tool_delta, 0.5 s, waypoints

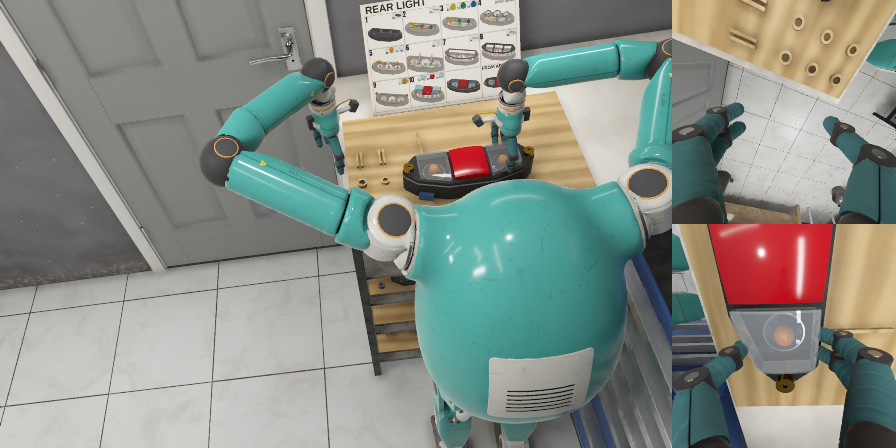R 271 1129 1046, 0 100 0, -9 0 100, 72, tips 0 -47 145, 12 42 147, -12 41 146. L -144 1057 1022, -1 100 -2, 39 -1 -92, 88, tips 0 53 146, 12 -52 147, -12 -52 147. Base. Camera 2099, -10 79 61, 99 12 0

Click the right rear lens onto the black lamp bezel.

R500500508500500500485t500536492i500468493m500470493 L500500500500500500501t500500500i500500500m500500500 B500500500
